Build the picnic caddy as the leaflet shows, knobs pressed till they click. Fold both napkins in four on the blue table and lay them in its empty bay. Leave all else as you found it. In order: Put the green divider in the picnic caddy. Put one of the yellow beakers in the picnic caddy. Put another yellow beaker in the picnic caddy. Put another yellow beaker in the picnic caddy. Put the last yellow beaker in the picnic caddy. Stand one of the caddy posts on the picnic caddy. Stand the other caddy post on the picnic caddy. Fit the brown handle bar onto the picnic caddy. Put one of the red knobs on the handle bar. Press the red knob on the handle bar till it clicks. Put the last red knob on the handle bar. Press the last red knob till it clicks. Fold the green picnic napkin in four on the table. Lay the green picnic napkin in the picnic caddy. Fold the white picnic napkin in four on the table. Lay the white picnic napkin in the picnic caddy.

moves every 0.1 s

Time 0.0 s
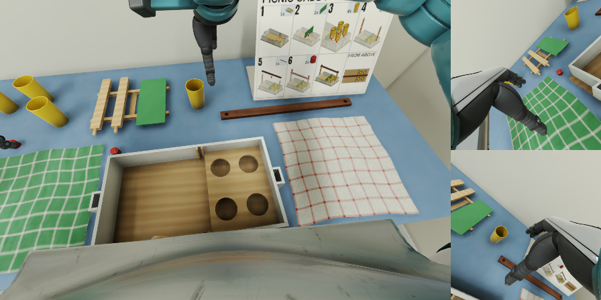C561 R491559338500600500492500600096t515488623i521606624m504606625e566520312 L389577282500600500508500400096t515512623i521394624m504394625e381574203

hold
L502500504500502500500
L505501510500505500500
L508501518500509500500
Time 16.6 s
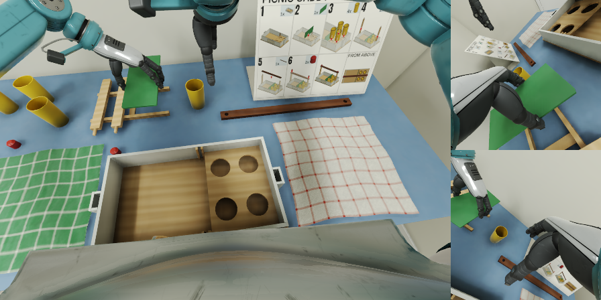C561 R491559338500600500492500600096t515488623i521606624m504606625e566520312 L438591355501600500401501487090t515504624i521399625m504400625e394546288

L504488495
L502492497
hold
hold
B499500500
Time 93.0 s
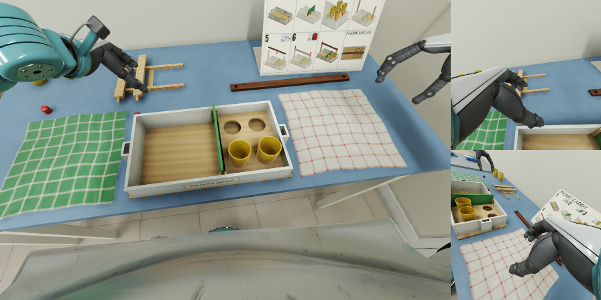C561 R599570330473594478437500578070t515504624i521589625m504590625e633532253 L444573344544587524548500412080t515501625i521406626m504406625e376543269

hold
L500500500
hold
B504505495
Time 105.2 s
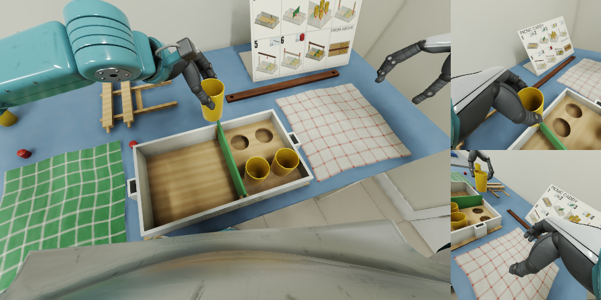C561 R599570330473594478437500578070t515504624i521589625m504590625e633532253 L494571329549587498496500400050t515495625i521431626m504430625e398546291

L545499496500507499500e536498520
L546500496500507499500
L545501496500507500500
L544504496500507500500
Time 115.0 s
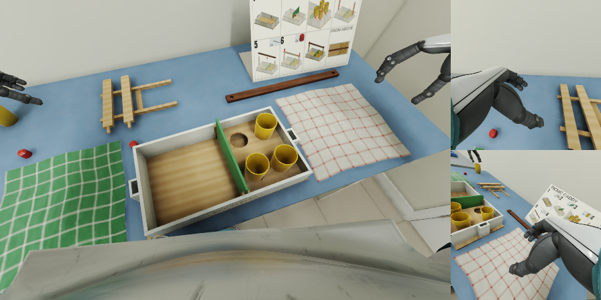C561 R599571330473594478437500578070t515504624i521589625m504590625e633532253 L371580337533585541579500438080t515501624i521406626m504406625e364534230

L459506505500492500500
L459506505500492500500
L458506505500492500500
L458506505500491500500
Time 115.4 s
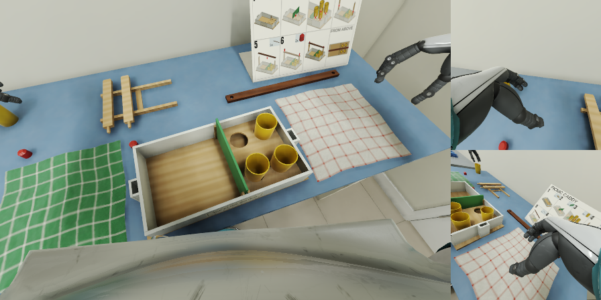C561 R599571330473594478437500578070t515504624i521589625m504590625e633532253 L353582339528585544585499448080t515501624i521406626m504406625e364535232

L458507505500491501500
L458507506501492501500
L458506506501492500500
L458506505500492500500e502504517
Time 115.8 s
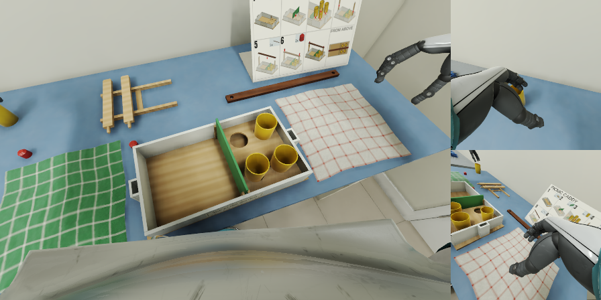C561 R599571330473594478437500578070t515504624i521589625m504590625e633532253 L335585342523585548591499459080t515501624i521406626m504406625e364538237

L459506505500492501500
L460509505500492501500
L463517505500492500500
L472524505500494500500
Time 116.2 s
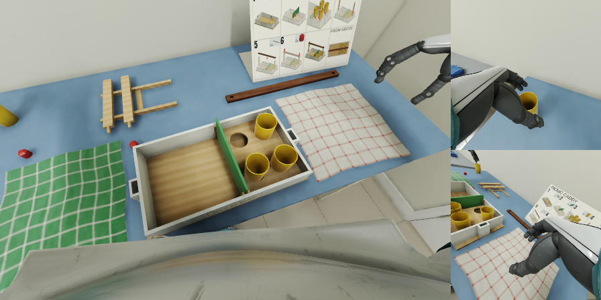C561 R599571330473594478437500578070t515504624i521589625m504590625e633532253 L318591344518585550595499469080t515501624i521406626m504406625e366541247

L484531504
L493530502
L496524502
L498514501
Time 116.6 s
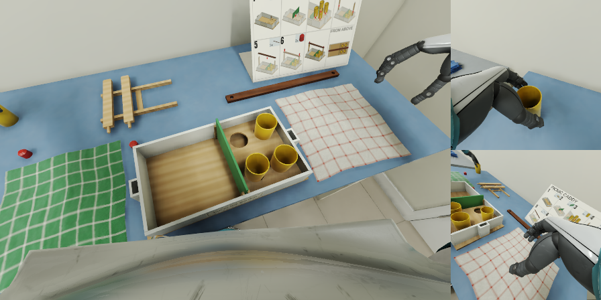C561 R599571330473594478437500578070t515504624i521589625m504590625e633532253 L315602345517585550595499470080t515501624i521406626m504406625e369547254

hold
L500501500
hold
L500500500i500499500
Lt500495500i500504500m500505500
Li500504500
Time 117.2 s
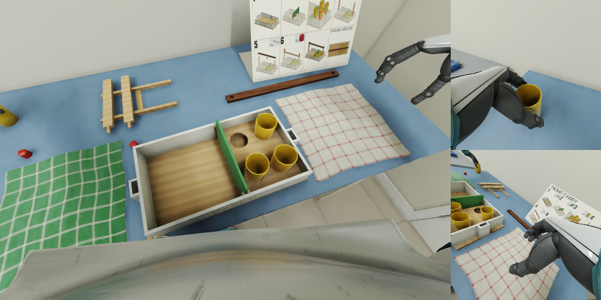C561 R599571330473594478437500578070t515504624i521589625m504590625e633532253 L315603345517585550595499470079t515500624i521406626m504407625e369547254

Lm500505500
Lt500495500i500503500m500505500
Lt500495500i500503500m500505500
Li500504500m500505500
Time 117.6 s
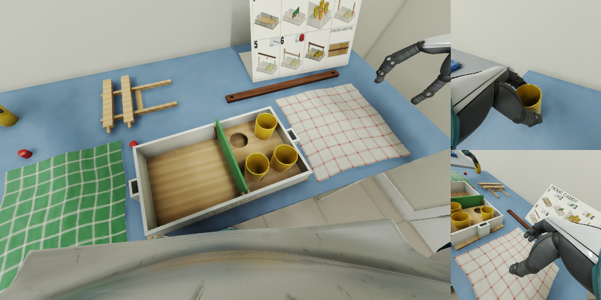C561 R599571330473594478437500578070t515504624i521589625m504590625e633532253 L315603345517585550595499470067t515494624i521411626m504414625e369547254

Lt500496500i500503500m500505500
Lt500496500i500504500m500505500
Lt500496500i500504500m500505500
Lt500496500i500504500m500505500
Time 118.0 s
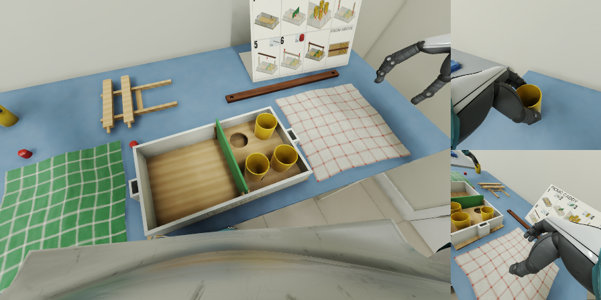C561 R599571330473594478437500578070t515504624i521589625m504590625e633532253 L315603345517585550595499470057t515489624i521415626m504419625e369547254

Lt500496500i500504500m500505500
Lt500501500i500504500m500502500
Li500504500m499500500
Li500505500
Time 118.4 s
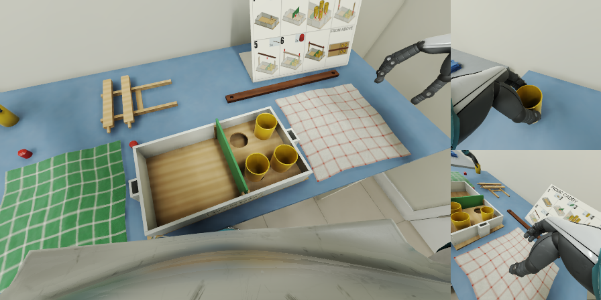C561 R599571330473594478437500578070t515504624i521589625m504590625e633532253 L315603345517585550595499470054t515489624i521420626m504422626e369547254

Li500505500
Li500505500
Lt500498500i500501500m501501500
Lt500493499i500503499m501503499
Lt500488499i500505499m501504499
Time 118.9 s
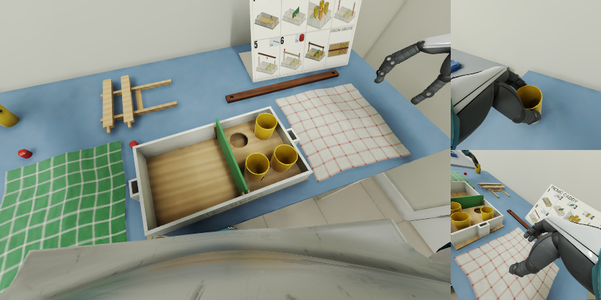C561 R599571330473594478437500578070t515504624i521589625m504590625e633532253 L315603345517585550595499470051t515489624i521423625m504423625e369547254

Lm500503499
Li500507499m500504499
hold
Lt501490499
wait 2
L504491498
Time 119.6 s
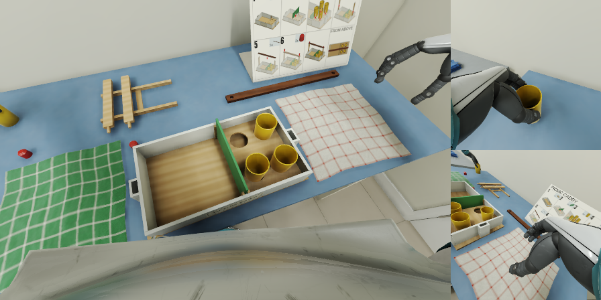C561 R599571330473594478437500578070t515504624i521589625m504590625e633532253 L315603345517585550595499470050t515488624i522424625m504423625e369547254

L509480496
L514470493
L519465493
L527469494500503500500
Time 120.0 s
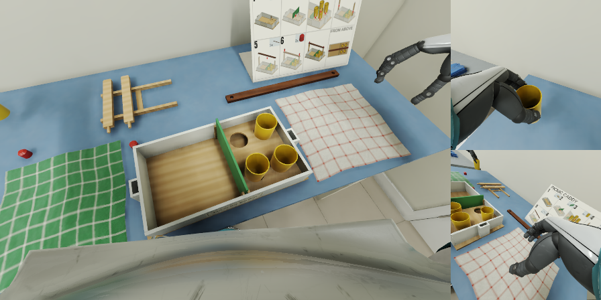C561 R599571330473594478437500578070t515504624i521589625m504590625e633532253 L322590343516585550595499470050t515488624i522424625m504423625e366542245

L535478495500506500500
L541488496500507500500
L544493497500508499500
L544494498500509499500
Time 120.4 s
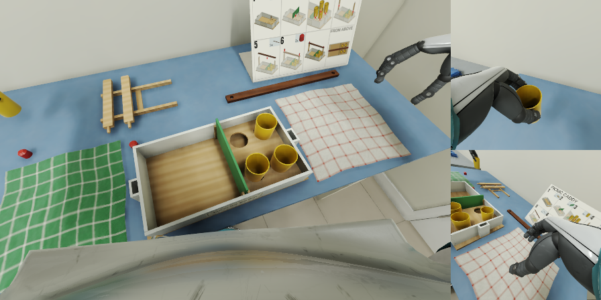C561 R599571330473594478437500578070t515504624i521589625m504590625e633532253 L340584341521585548592500460050t515488624i522424625m504423625e364537236

L544494498500509499500
L544494498500508500500
L544495498500508500500
L543495498500509499500
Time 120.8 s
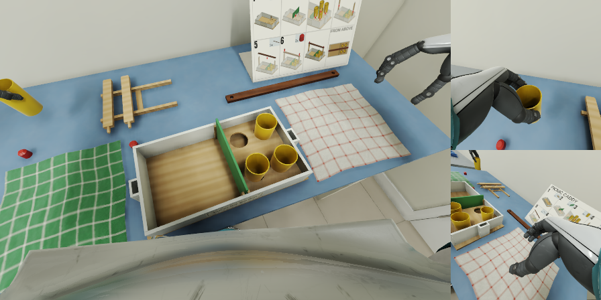C561 R599571330473594478437500578070t515504624i521589625m504590625e633532253 L359582340527585545586500449050t515488624i522424625m504423625e364535233

L544494498500509499500
L544494498500508500500
L544494498500508500500
L544494498500509499500
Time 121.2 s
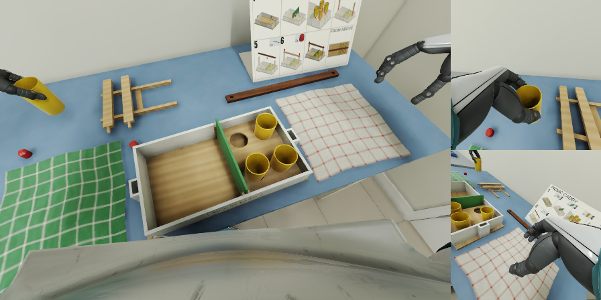C561 R599571330473594478437500578070t515504624i521589625m504590625e633532253 L378579339532585542579500439050t515488624i522424625m504423625e364535232

L544494498500509499500t502490499i499507499
L544494498500508500500
L543494498500508500500
L544494498500509500500
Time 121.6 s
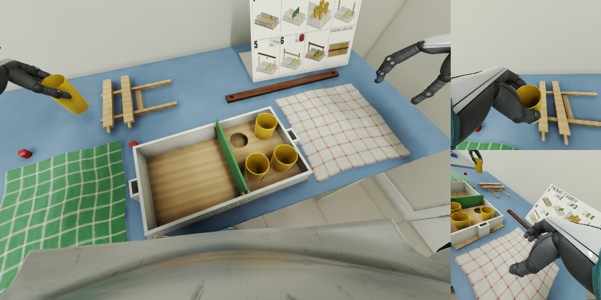C561 R599571330473594478437500578070t515504624i521589625m504590625e633532253 L398577338537585538571500429050t516488624i521424625m504423625e364536236

L544494498500509500500e501501515
L544494498500508499500
L543493499500508499500
L543495498500508500500
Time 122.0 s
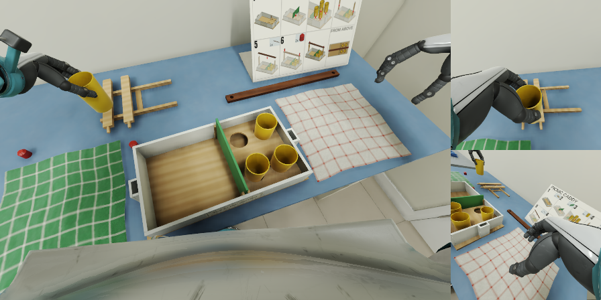C561 R599571330473594478437500578070t515504624i521589625m504590625e633532253 L417574337542585533562500421050t516488624i521424625m504423625e365537243

L544494498500508500500
L544495497500508500500
L544497495500509500500t499490499
L543498493500509499500
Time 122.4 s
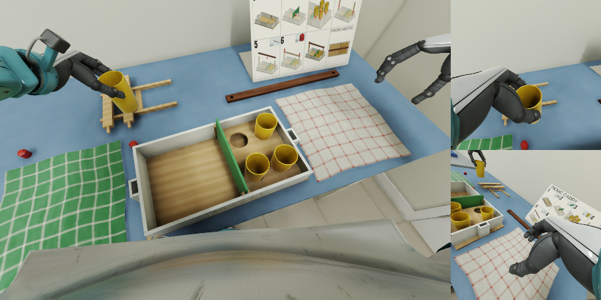C561 R599571330473594478437500578070t515504624i521589625m504590625e633532253 L436572334545585527551500414050t516488624i521424625m504423625e368541254

L543499491500508499500
L543499491500508500500e515505529
L544500491500509500500e517504530
L544500491500509500500e518505530
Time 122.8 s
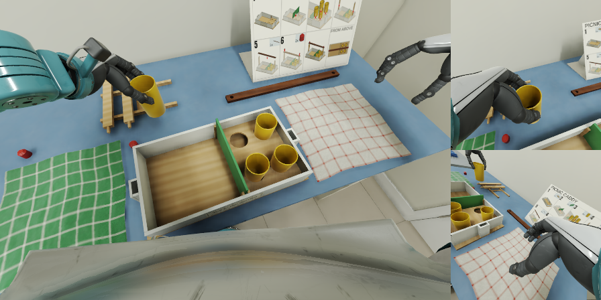C561 R599571330473594478437500578070t515504624i521589625m504590625e633532253 L455572330549585522540500408050t515488624i521424625m504423625e374543266

L543500490500508500500e522506531
L543500490500508500500e523505530
L543500491500508500500
L543499491500508500500
